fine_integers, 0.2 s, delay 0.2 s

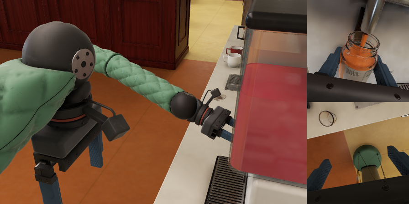R 726 11 387, 0 0 -100, 0 -100 0, 110. L 963 519 194, 95 -20 -23, -21 -98 0, 58. Camera 961 -311 738, -29 83 -48, 95 32 0
72612,1075,38743,31393,-12,-27,11000,96309,51907,19435,23552,-2485,18650,5787

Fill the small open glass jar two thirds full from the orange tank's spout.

72612,1059,38744,31406,-15,-12,11000,95705,51979,18317,23541,-2487,18659,4774
